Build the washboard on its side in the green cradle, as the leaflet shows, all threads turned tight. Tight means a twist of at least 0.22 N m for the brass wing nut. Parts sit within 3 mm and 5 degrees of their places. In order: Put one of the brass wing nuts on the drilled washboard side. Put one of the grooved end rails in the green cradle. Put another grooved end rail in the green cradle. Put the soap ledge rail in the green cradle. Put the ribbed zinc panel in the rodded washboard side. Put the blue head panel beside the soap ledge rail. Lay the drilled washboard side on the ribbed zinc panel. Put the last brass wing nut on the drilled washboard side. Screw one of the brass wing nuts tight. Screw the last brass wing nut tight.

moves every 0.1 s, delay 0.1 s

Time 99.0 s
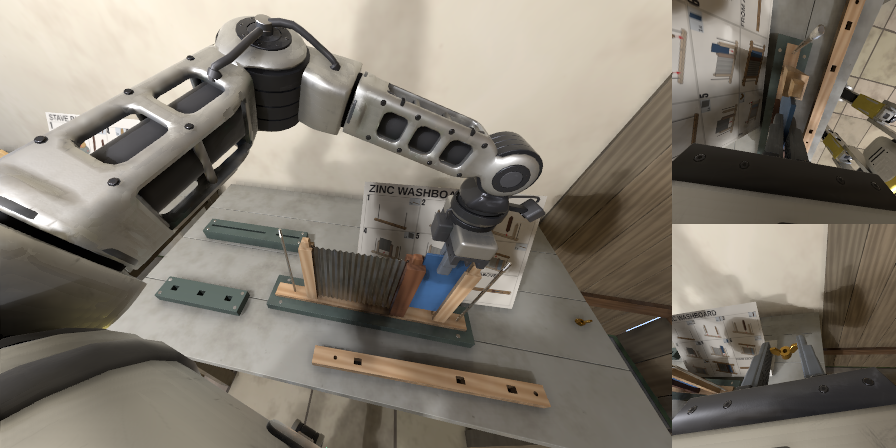C544 R645565290498541591600500502035e619533174 L551592307500600499481499402005e482516317 E524545

L500513500
L500512500
L500508500
hold
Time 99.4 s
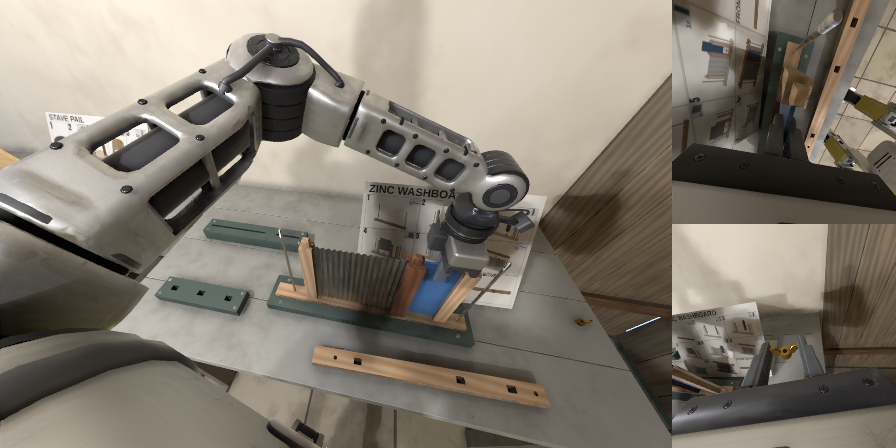C544 R645565290498541591600500502035e619533173 L551598307500600499481499402005e483519318 E524545

hold
L500499500500500500526
L500498500
L500498500
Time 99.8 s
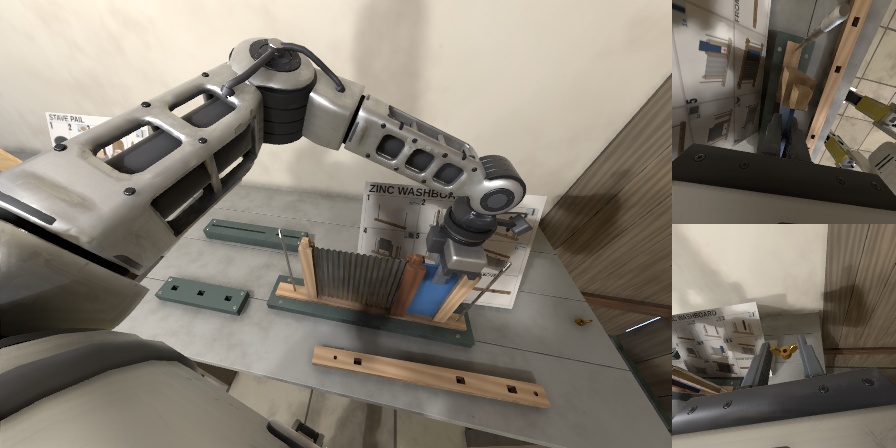C544 R645565290498541591600500502035e619533173 L551598307500600499481499402024e483519318 E524545

hold
hold
hold
hold
L500491500
